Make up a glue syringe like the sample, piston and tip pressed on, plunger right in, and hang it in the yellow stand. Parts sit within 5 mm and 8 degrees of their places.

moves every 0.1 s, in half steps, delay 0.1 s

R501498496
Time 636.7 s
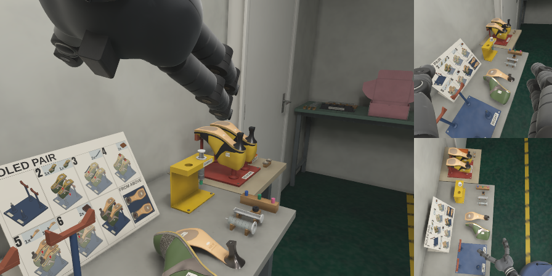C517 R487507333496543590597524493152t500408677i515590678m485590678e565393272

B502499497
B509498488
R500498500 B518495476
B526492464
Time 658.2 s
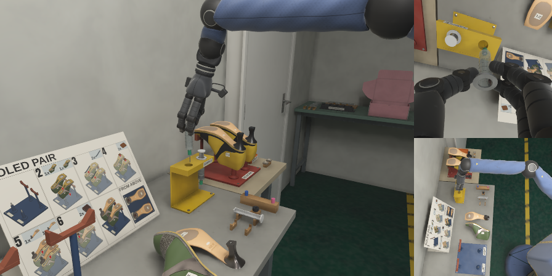C517 R489560485475596509467500406015t500481676i515519677m485519678e600476413

hold
hold
R501498496
R503498497
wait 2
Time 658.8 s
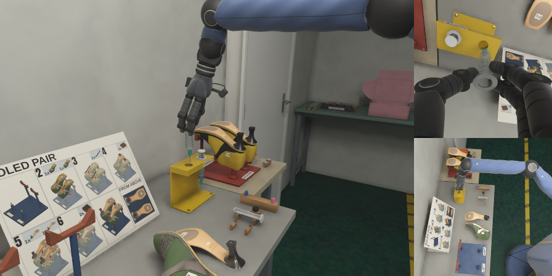C517 R490560485475596509467500406015t500481676i515519677m485519678e601476413

hold
R499506497
R500516500499500502500
R499530502501500504500
R501538504500500506500
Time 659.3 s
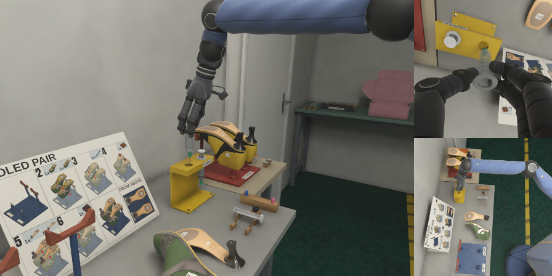C517 R490563486474596509467500406015t500481676i515519677m485519678e602478414

R501542503500500506500
R500538500
R499528496
R499518496
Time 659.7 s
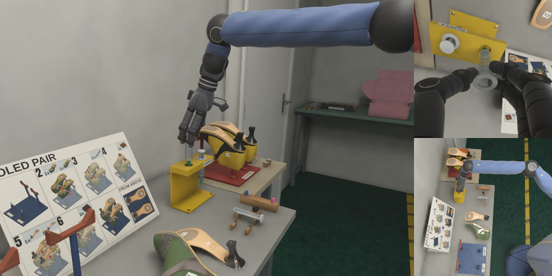C517 R490572487471595509467499405015t500481676i515519677m485519678e605484417

hold
hold
hold
R501502498
R501506498
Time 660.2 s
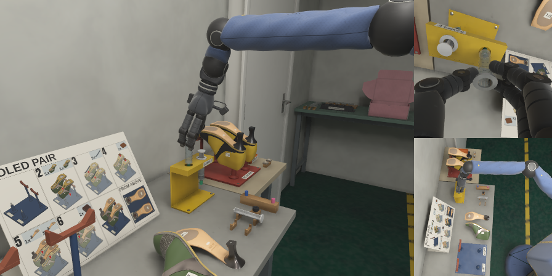C517 R490573487471595509467499406015t500481676i515519677m485519678e605485417

R501508498501500503500
R499508497
R501512496500500500500
R498514493
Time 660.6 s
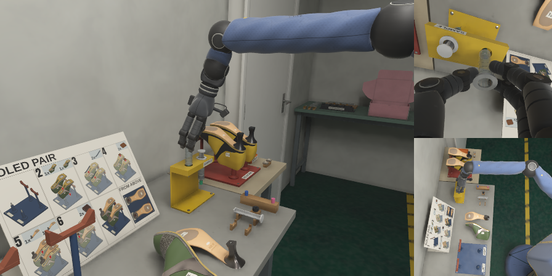C517 R490575487470595509467499406015t500481676i515519677m485519678e607486418

R497514495
R499510497
hold
hold
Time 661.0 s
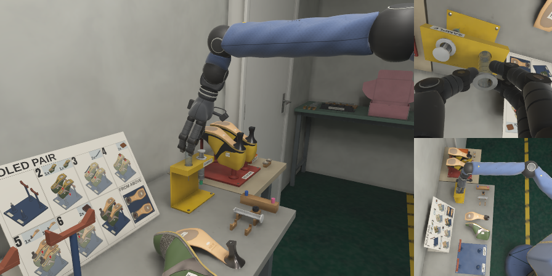C517 R490578487470595509467499405015t500481676i515519677m485519677e606488418

hold
hold
hold
R499506496t500505499i500496499m500496499
R499516496t500499500i500499500m500499500
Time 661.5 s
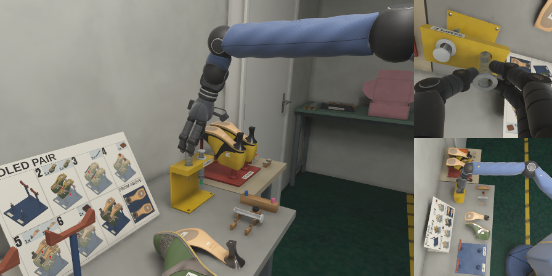C517 R490578487470595509467499406016t500481676i515519677m485519678e606488418

R499528497t500499500i500502500m500502500
R501532498t500498500i500503500m500503500
R501530498t500497500i500504500m500504500
R501522496t500491500i500509500m500508500
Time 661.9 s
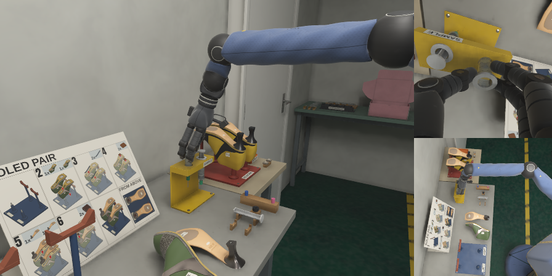C517 R490585487470595509467499405021t500478676i515522678m485522678e607492419

Rt500489500i500509500m500509500
hold
R501492498
R503488497i500502500
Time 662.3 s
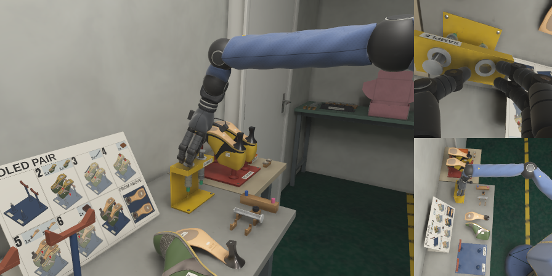C517 R490586487470595509467499405040t500468677i515530678m485531678e607493419

R515480492498502499500
R530476485494502498500e518484504
R554478477489504496500
R572488471485506495500
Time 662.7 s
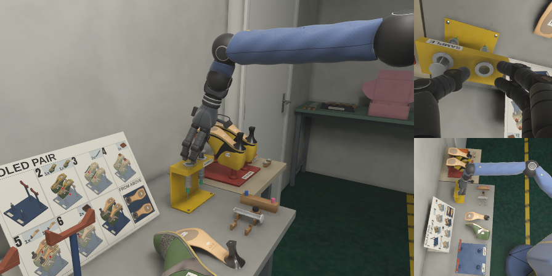C517 R496583484472596506465495406042t500467676i515532678m485531678e613489420

R584502466482508492500
R589518466480508491500e550508514
R585534464478508491500e545502510
R585546464478508489500e539504508
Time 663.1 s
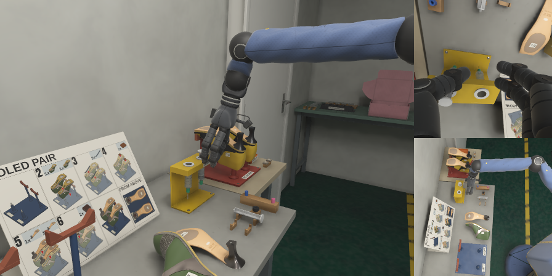C517 R514586477476597495460485410042t500467676i515532678m485531678e627489424

R583550466478508489500e534504507
R583552466480508489500e532504506
R581552469480508489500e532512506
R573550469482506490500e529528507
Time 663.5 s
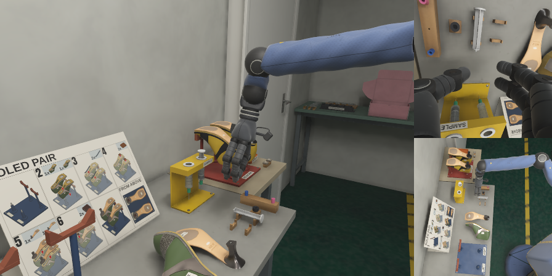C517 R531597470482597482453476415042t500467676i515532678m485531678e637489425

R561550473488504492500
R547546479492502493500
R530534486
R514520490
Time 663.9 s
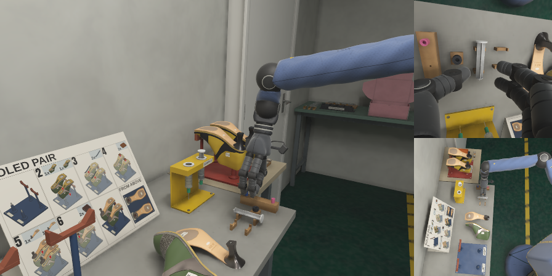C517 R542607466486596476450472418042t500467676i515532678m485531678e643495426

R504508493
hold
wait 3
R496498499
hold
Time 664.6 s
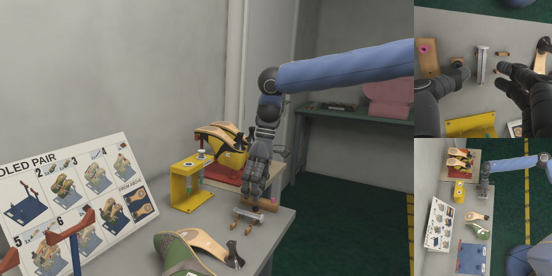C517 R543608465486596476450472418042t500467676i515532678m485531678e644495427

hold
hold
R497504497t500505500i500496500m500495500
R496512494
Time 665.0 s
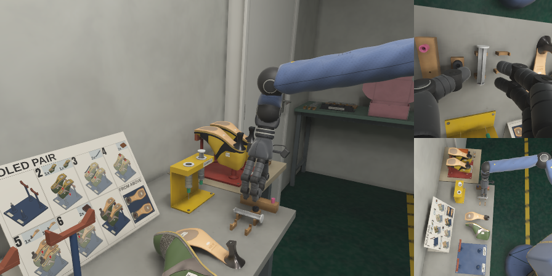C517 R543608465486596476450472418040t500468676i515531678m485531678e643496427

R494522492t500505500i500496500
R492530491t500503500i500496500m500496500
R492534491i500499500m500499500
R492532491502500501500t500505498i500497499m500496499
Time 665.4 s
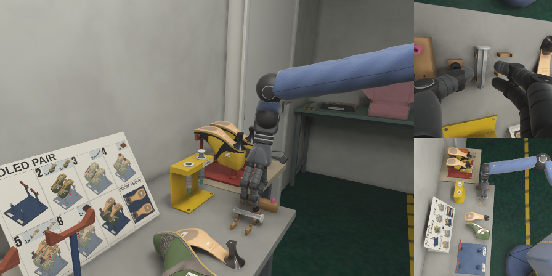C517 R542615464486596476450472418030t500474676i515526678m485525678e642500427

R493530489t500501500i500499500m500499500
R493526489t500504499i500497500m500496499
R495522490t500498501i500499501m500501501
R496520492
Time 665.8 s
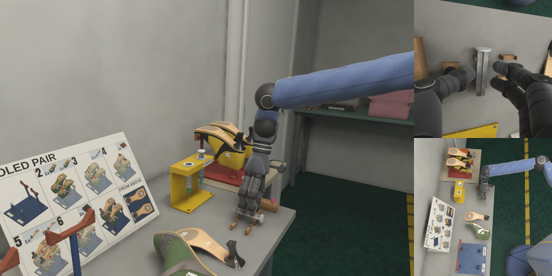C517 R540621463486596477450473418025t500476676i515524678m485523677e642504427

R496516492
R497512495
hold
hold
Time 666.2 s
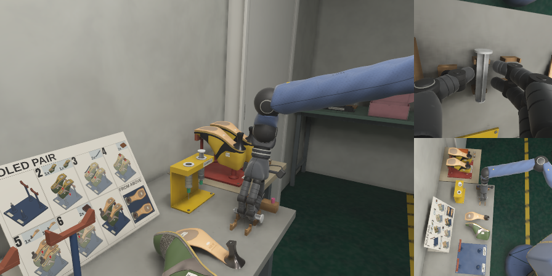C517 R540624462486596477450473418028t500474676i515524678m485525678e641506427

hold
Rt500504500i500495500m500494500
hold
Rt500505500i500495500m500494500
Rt500504500i500495500m500494500
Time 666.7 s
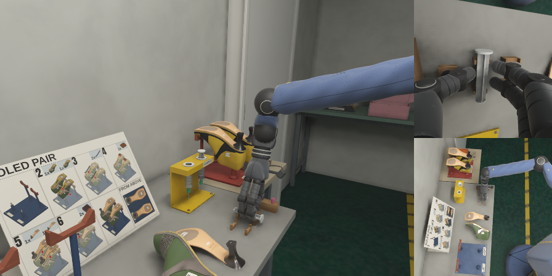C517 R540624462486596477450473418020t500478676i515521678m485520678e642506427

Rt500504500i500495500m500494500
Rt500499500i500495500m500499499
Rt500507497i500494497m500494497
Rt500515494i500489495m500489495
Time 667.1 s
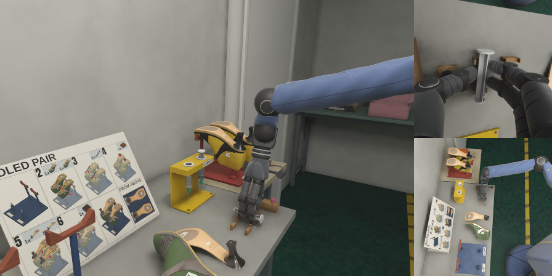C517 R540623462486596477450473418016t500479677i515517679m485517678e642506427

Rt500521491i500485493m500484494
Rt500515494m500487495
R499494497t500515493i500486494m500485494
R499488497
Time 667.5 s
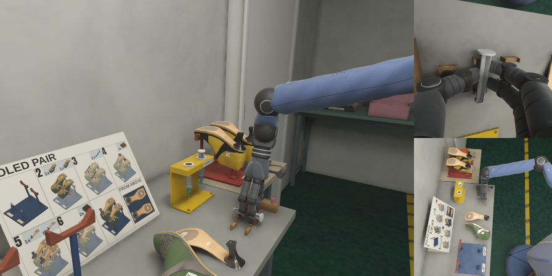C517 R540623462486596477450473418006t500486674i515515677m485513677e642506427

R499474497500502500500i500486495
R499460497502506501500
R499452497504520501500e531480502
R501454496507536504500
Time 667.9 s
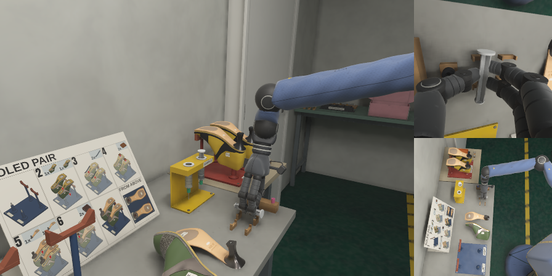C517 R540618462484596478447473419006t500485674i515514677m485513677e645502427

R504460499508554507500
R506470500509568511500
R506476502507578517500
R504480499505582523500
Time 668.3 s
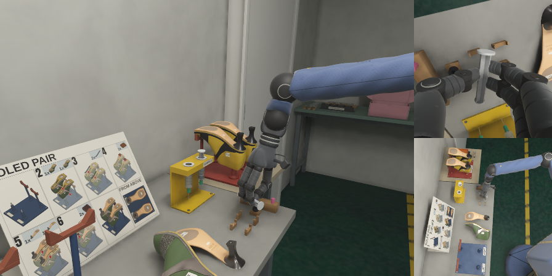C517 R541611463473596493420474446006t500485674i515514677m485513677e665507427

R503480499502582526500e602554484
R503482499500580532500e593556484
R502480501497578535500
R505486497493574540500
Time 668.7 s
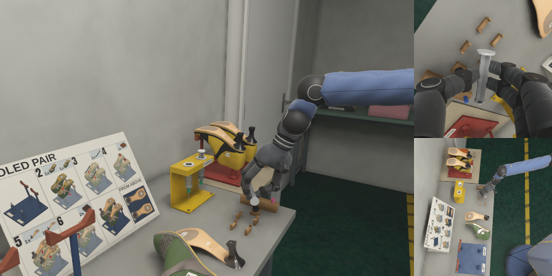C517 R541607464457589516410457497006t500485674i515514677m485513677e684518424

R503478503492572544500
R506488502489570547500e576582468
R505490504488568551500e569586463
R506494506487564555500e569596457
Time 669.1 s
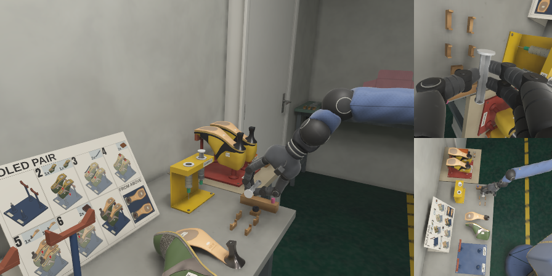C517 R543602465444573539444432546006t500485674i515514677m485513677e699533418

R506500508485560558500e569610449
R509502511484556562500e563618441
R508502513483552566500e554620436
R506502513482548570500e545622431
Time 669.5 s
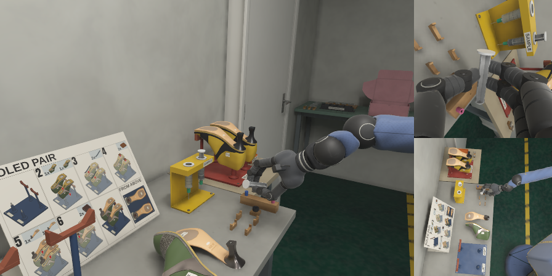C517 R544602468437553556499427568006t500485674i515514677m485513677e710555407

R506502513481544572500e534624427
R505504510482538574500e520624425
R504510508482534576500e506626424
R503514505481530578500e489628423
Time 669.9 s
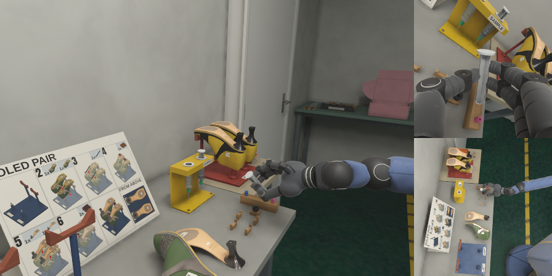C517 R546602471434532568547447571006t500485674i515514677m485513677e714579393

R501518503484526577500e476622425
R500520500487520572500e466610428
R498516499492514556500e468586443
R495512496496508539500e473560460
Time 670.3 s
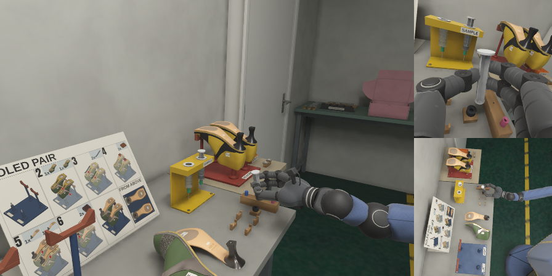C517 R547604473436508576576489565006t500485674i515514677m485513677e709599380

R495506496497504522500
hold
hold
hold
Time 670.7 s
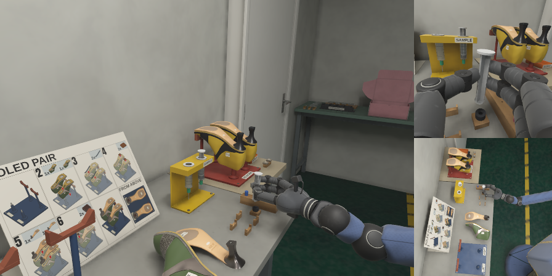C517 R547605472437501578578501563006t500485674i515514677m485513677e707604377

hold
hold
R497498497
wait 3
R499502497503500497500
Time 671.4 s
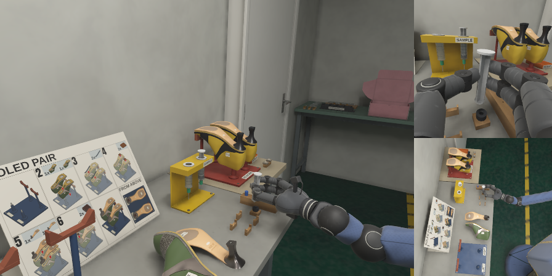C517 R546606472437501578578501563006t500485674i515514677m485513677e707604377

R501510498504500495500
R501516496504500495500
R503520497504500495500
R501520496
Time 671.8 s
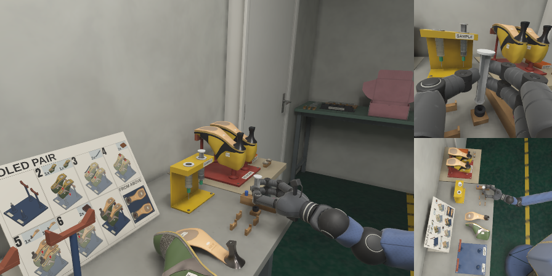C517 R547609472437501578578496563006t500485674i515514677m485513677e707604376

R501520498
R498518499501500498500e498500499
R498516499e499500502
R499512497
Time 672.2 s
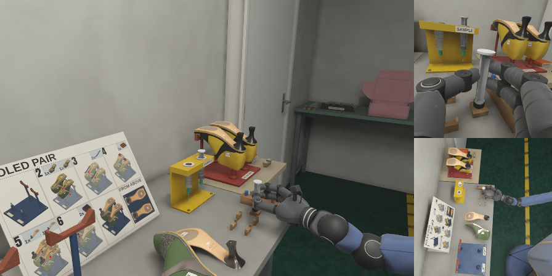C517 R547613472437501578578495563006t500485674i515514677m485512677e706605376

R499514497
R499514497
R499512497
R499506497
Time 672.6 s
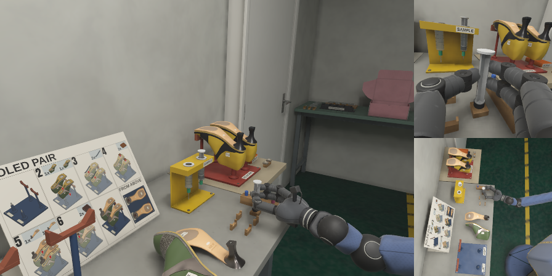C517 R547613472437500578578495563006t500485674i515514677m485512677e706606376

R499500497
hold
R499500497
hold
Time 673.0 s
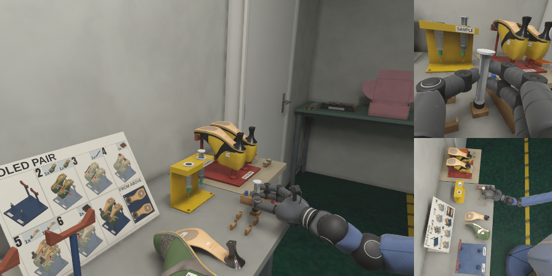C517 R547613472437501578578495563006t500485674i515514677m485512677e706605376

hold
R499494497
R499484497
R496464499e505484512
R490448499500498500500e504478520
R474438502500494500500e497472528
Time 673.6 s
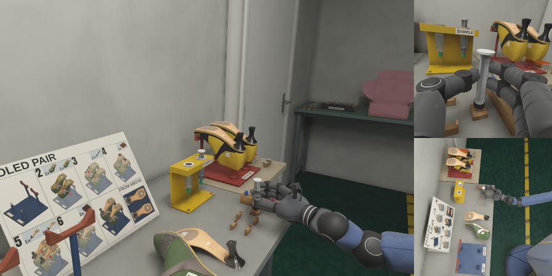C517 R547608472437501578578495563006t500485674i515514677m485512677e707603378

R458432507500490500500e488468536
R441428513500486500500e479462546
R432426514500482500500e473458552
R429426513500480500500e470456553
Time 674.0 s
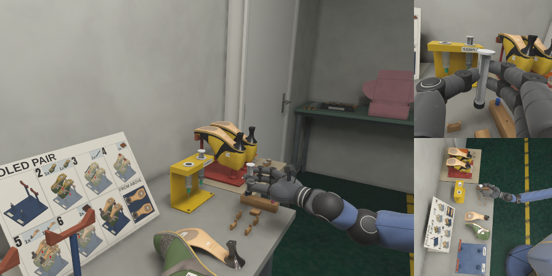C517 R537594475431501573573495569006t500485674i515514677m485512677e702596387

R427424512500480500500e466452552
R428426515501480498500e463452551
R428426515501480498500e458450552
R424434515500480500500e452454550
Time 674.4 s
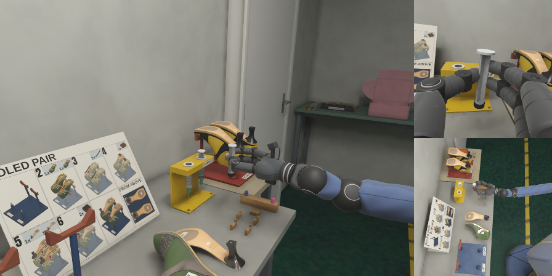C517 R522579478422501563562495578006t500485674i515514677m485512677e694587398

R421444517500482500500e445458545
R412460518500482500500e434464542
R408474519500482500500e427470537
R415492517500484500500e430480528
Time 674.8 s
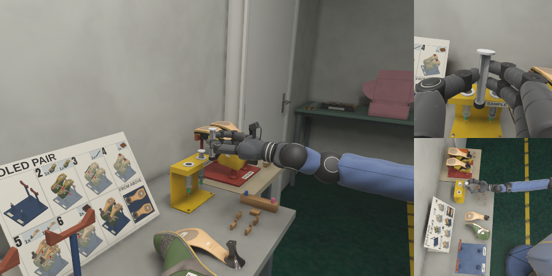C517 R504569482414500552552495585006t500485674i515514677m485512677e680579407

R429504513500486500500e439488518
R451514507
R470518503501496498500
R485516500
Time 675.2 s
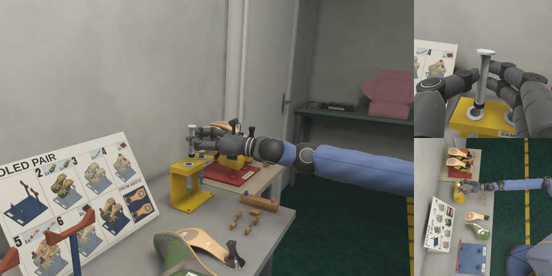C517 R491571485411500545545495589006t500485674i515514677m485512677e671578409

R492508499
hold
hold
R499498497
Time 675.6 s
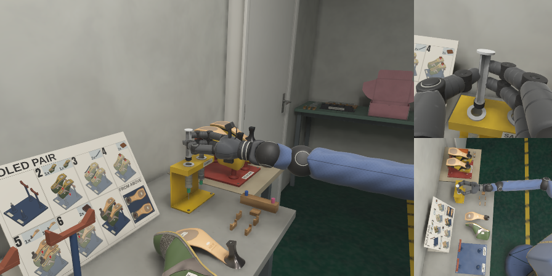C517 R490573486410501544544495590006t500485674i515514677m485512677e669579409

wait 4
R501496498
hold
hold
hold
R498506493499500502500
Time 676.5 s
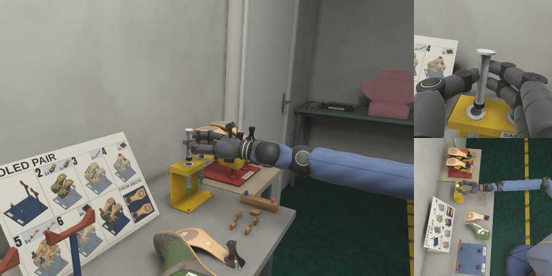C517 R490573486410501544544495590006t500485674i515514677m485512677e670579409

R497512491
R497514491
R497510495
R499516497e499504497
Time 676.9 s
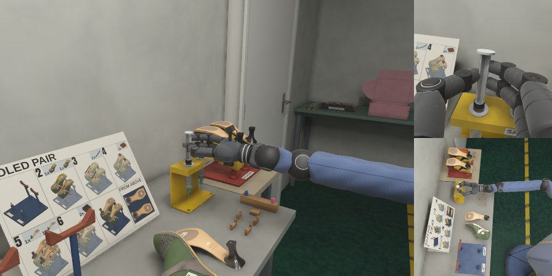C517 R490576485410500544544495590006t500485674i515514677m485512677e670581408

R499520497t500515494i500487495m500485493e499504497
R499518497
R497512497
R499506497
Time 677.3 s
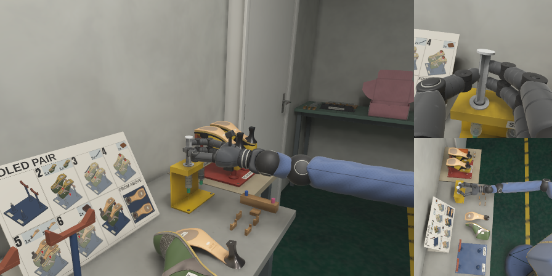C517 R490580485410500544544495590006t500485675i515514677m485512677e669582407

R499500497
hold
hold
R499504497t500511495i500490496m500489495
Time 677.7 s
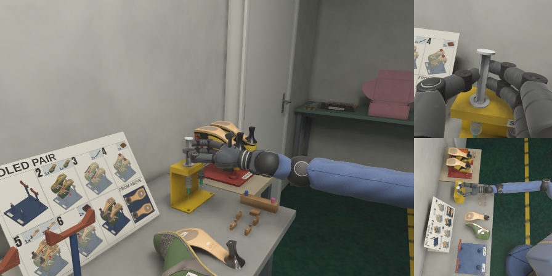C517 R490580485410500544544495590006t500485675i515514677m485512677e669582407

R499510497t500504499i500497499m500496499
R499520497t500499500i500501500m500501500
R498522499t500498500i500502500m500502500
R498522499t500497500i500503500m500503500
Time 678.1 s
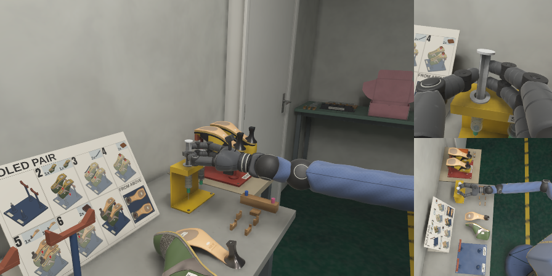C517 R490584485410500544544496590009t500483675i515516677m485514677e669584406

R497514497t500496500i500504500m500504500
R497508495t500486500i500514500m500515500
Rt500482501i500518501m500519501
R499498497
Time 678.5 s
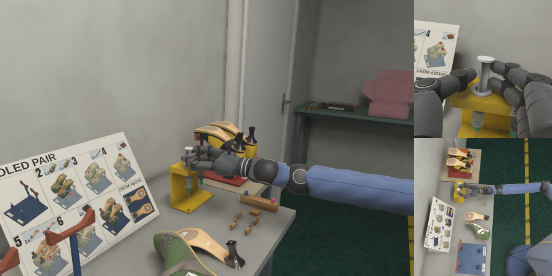C517 R490586485410500544544495590034t500471676i515527678m485526677e669586405

hold
hold
R499498497m500502500
R504496495e506494502
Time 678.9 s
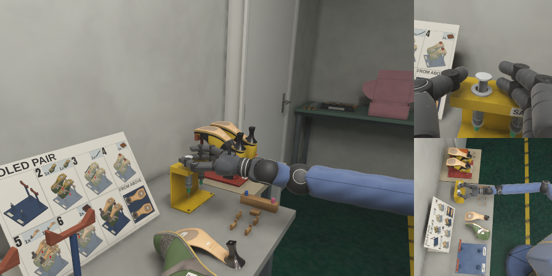C517 R490586485410500544544495590049t500464676i515535678m485535678e669585405

R511494491e514494502
R524490485e528496498
R534486479499500497500
R541472477494500492500
